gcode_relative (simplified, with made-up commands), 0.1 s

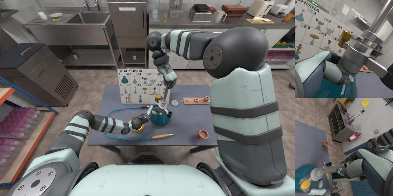R 454 -99 1095, -2 0 -100, -77 -64 1, 3, tips 12 29 104, 13 52 105, 6 37 53, -8 36 47. L 453 -97 847, 9 -97 -22, -100 -9 0, 50, tips 14 -10 105, 18 -70 106, 4 -76 105, -10 -85 102. Base. Head 0 55. Camera 127 0 1458, 57 0 -82, 0 -100 0

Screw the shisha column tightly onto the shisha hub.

T1 G91 G1 X0.3 Y0.3 Z-3.9 A0.0 B0.2 C0.0 S0.0
T2 G91 G1 X0.0 Y0.0 Z0.0 A0.0 B0.0 C0.0 S35.1
